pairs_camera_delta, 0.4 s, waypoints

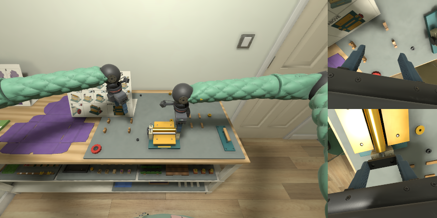R 77 83 671, 0 71 71, 0 -71 71, 57. L -239 -8 710, 0 71 71, 74 47 -47, 72. Base. Camera 666, 0 -71 -71

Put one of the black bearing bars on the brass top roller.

R: position x=+0 y=+18 z=+18 grip=-15 | L: position x=+74 y=-14 z=+38 rotation rx=+0.1 ry=+0.2 rz=+0.2 | base forward=+0 left=+0 turn_left=+0.0
